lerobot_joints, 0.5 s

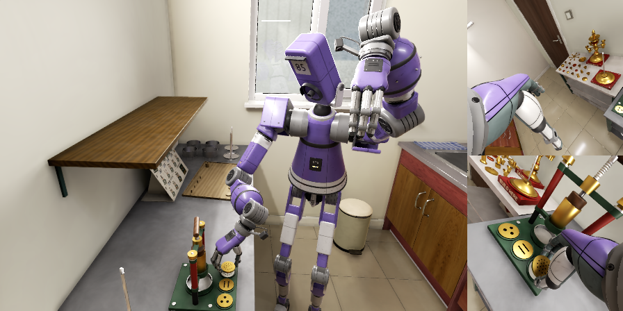R joints 49 24 -40 91 -2 -93 81, 533 -214 40, 1 -1 -100, 67 -74 2, 44, tips 15 15 124, 24 74 125, 6 74 125, -10 43 55. L joints 131 12 -42 54 48 -112 26, 586 121 620, 0 0 -100, -100 0 0, 96, tips 15 12 123, 21 -106 124, 4 -106 125, -13 -107 122. Torso joints 472. Base. Camera 1231 105 783, -85 -36 -38, -39 92 0
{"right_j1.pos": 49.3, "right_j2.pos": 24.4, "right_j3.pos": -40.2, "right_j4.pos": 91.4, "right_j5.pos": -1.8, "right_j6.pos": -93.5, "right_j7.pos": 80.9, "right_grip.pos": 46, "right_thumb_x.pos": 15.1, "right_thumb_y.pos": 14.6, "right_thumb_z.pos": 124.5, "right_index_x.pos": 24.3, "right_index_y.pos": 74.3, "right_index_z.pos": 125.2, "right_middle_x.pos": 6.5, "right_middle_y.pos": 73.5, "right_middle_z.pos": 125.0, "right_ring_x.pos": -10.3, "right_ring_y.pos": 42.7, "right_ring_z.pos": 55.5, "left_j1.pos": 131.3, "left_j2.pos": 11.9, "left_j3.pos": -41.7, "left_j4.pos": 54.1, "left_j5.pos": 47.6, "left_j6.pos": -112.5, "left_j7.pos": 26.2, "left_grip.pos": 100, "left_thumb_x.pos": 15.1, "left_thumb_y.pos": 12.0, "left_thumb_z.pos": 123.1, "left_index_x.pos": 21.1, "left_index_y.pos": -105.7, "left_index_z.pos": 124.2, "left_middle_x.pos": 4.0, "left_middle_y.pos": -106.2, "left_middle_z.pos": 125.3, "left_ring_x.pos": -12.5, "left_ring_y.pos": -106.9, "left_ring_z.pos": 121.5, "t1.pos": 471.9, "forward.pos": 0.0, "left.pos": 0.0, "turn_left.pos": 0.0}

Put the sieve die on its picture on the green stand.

{"right_j1.pos": 49.0, "right_j2.pos": 23.9, "right_j3.pos": -40.1, "right_j4.pos": 89.2, "right_j5.pos": -1.9, "right_j6.pos": -91.9, "right_j7.pos": 81.3, "right_grip.pos": 31, "right_thumb_x.pos": 15.6, "right_thumb_y.pos": 26.7, "right_thumb_z.pos": 123.2, "right_index_x.pos": 22.7, "right_index_y.pos": 68.1, "right_index_z.pos": 124.2, "right_middle_x.pos": 5.6, "right_middle_y.pos": 68.3, "right_middle_z.pos": 123.7, "right_ring_x.pos": -10.3, "right_ring_y.pos": 42.8, "right_ring_z.pos": 55.4, "left_j1.pos": 131.3, "left_j2.pos": 11.9, "left_j3.pos": -41.7, "left_j4.pos": 54.0, "left_j5.pos": 47.6, "left_j6.pos": -112.5, "left_j7.pos": 26.2, "left_grip.pos": 100, "left_thumb_x.pos": 15.1, "left_thumb_y.pos": 12.0, "left_thumb_z.pos": 123.1, "left_index_x.pos": 21.1, "left_index_y.pos": -105.7, "left_index_z.pos": 124.2, "left_middle_x.pos": 4.0, "left_middle_y.pos": -106.2, "left_middle_z.pos": 125.3, "left_ring_x.pos": -12.5, "left_ring_y.pos": -106.9, "left_ring_z.pos": 121.5, "t1.pos": 471.9, "forward.pos": 0.0, "left.pos": -0.1, "turn_left.pos": 0.0}
